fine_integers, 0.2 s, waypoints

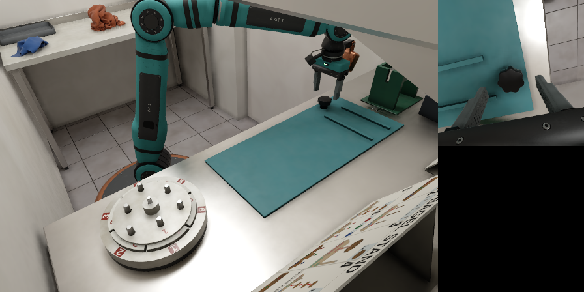R 472 532 73, 0 0 -100, -100 8 0, 76. Camera 982 -316 583, -64 46 -61, 63 77 -7
47232,53226,7270,21273,-23091,40,7556

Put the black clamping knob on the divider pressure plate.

47221,53179,4802,21363,-22992,41,7556
